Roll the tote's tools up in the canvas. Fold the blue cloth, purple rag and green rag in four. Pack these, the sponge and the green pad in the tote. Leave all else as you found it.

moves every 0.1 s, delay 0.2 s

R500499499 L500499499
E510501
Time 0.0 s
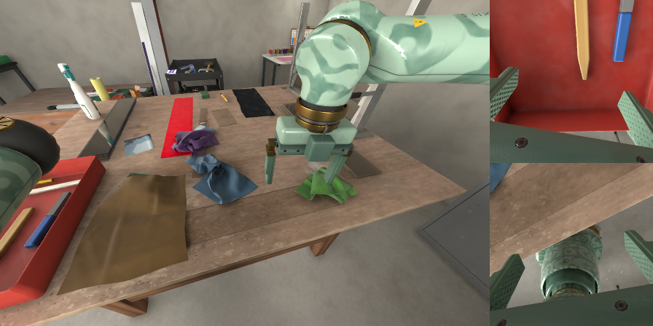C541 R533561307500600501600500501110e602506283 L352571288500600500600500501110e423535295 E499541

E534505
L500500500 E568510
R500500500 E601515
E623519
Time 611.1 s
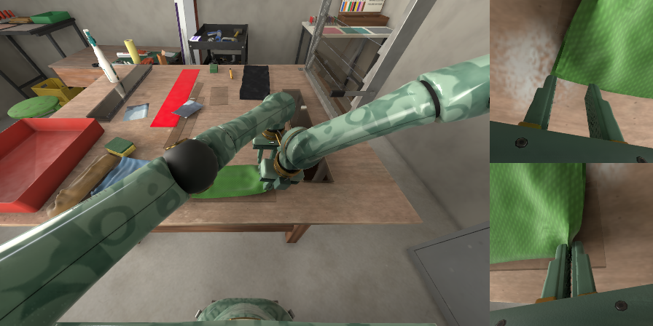C550 R523614321476596515597523505004e592518297 L523616348493600498400493495033e483554292 E500550

L502502496501502500500
L503504495501503499500
L504507494501503499500
L503509495501502499500
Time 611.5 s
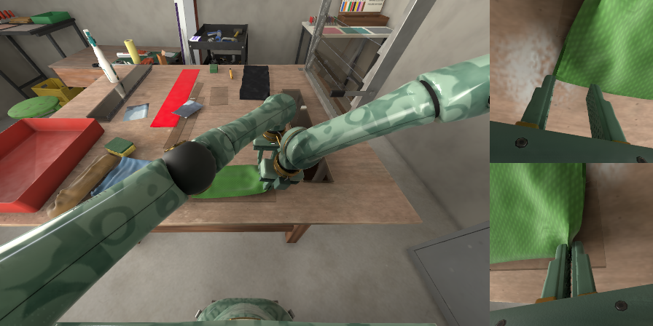C550 R523614321476596515597523505004e591518297 L524617347493600499400493497036e482555292 E500550

L503509496
L501508498500501500500
L500506499
L500503499
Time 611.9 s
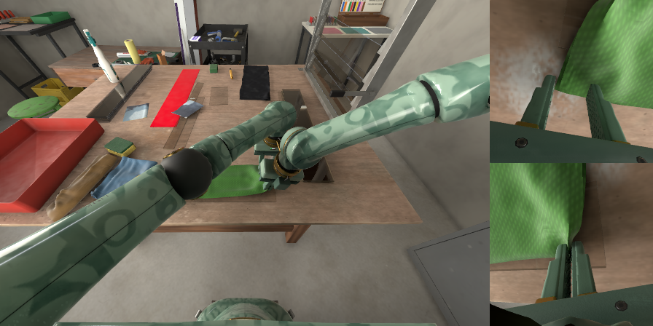C550 R523614321476596515597523505004e592518297 L525621345494600500400494499036e480559292 E500550

hold
hold
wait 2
L500501500
L500502500
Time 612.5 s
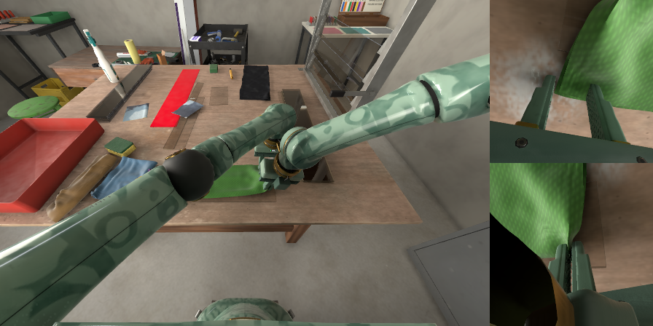C550 R523614321476596515597523505004e592518297 L525622345494600500400494500036e480559292 E500550

L500503499
L499503499
L499503500
hold
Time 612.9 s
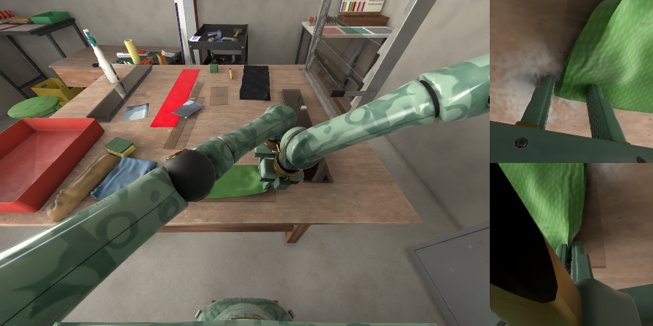C550 R523614321476596515597523505004e591518297 L525623345494600500400494500036e481559291 E500550

hold
hold
hold
L498503500500500500496
L497503500
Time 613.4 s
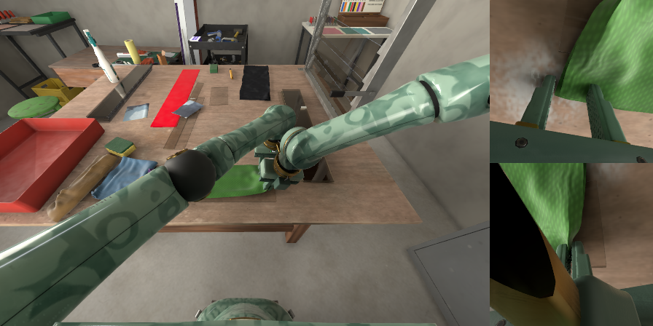C550 R523614321476596515597523505004e592518297 L525623346494600500400494500036e481559292 E500550

L496503500500499500490
L496503500
L496503499500500500497
L495503499
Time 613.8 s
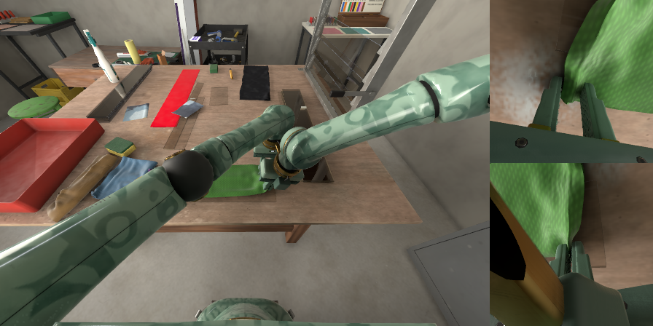C550 R523614321476596515597523505004e592518297 L525623346494600500400494500022e480560292 E500550

L496503499500500500495
L495503500
L496503500500500500496
L495503499
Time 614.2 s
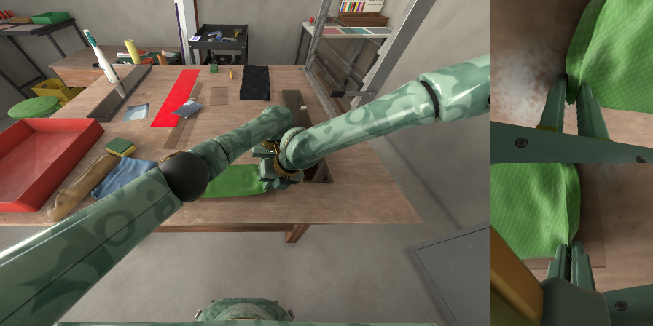C550 R523614321476596515597523505004e592518297 L523623346494600500400494500014e477562293 E500550

L495503499500500500496
L495503500
L496503500
L496503500
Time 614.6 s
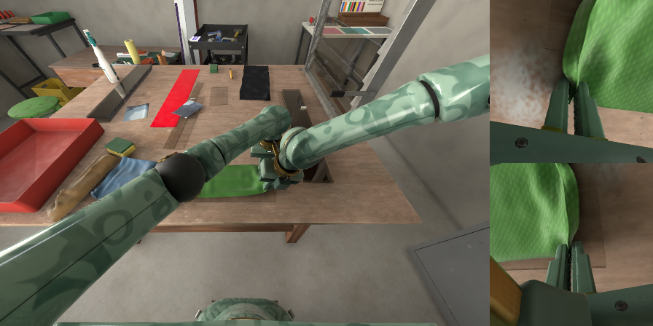C550 R523614321476596515597523505004e592518297 L522623345494600501400494500008e475563293 E500550

hold
L497503499
hold
hold
